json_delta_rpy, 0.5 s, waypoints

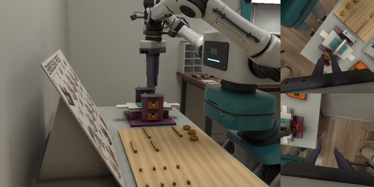R 313 -325 993, 0 0 -100, 1 -100 0, 60. L 354 -96 926, 0 0 -100, 66 75 0, 23. Base. Camera 602 976 1122, -18 -96 -21, -98 18 2

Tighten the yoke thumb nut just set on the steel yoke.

{"right": {"position": {"x": -0.1, "y": -0.1, "z": -0.5}, "rotation": {"roll": 0.1, "pitch": -0.1, "yaw": 0.0}}, "left": {"position": {"x": 0.8, "y": -0.2, "z": 0.0}, "rotation": {"roll": 0.0, "pitch": 0.0, "yaw": -67.8}, "grip": 0.00}, "base": {"forward": 0.1, "left": 0.0, "turn_left": 0.0}}
